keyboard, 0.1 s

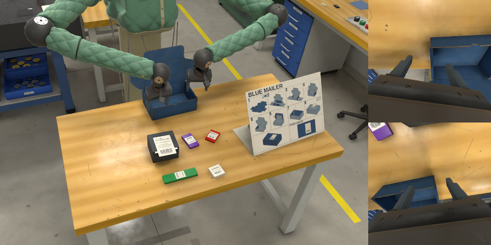R -84 1047 1228, -7 99 15, -92 -1 -40, 80. L 105 1047 1370, -6 97 22, -99 -4 -11, 84. Base. Camera 1177, 3 68 73, 100 -4 0

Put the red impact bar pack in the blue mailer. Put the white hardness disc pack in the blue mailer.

R> d16 f2 s17 k1 x3 L> a2 f1 s8 e4
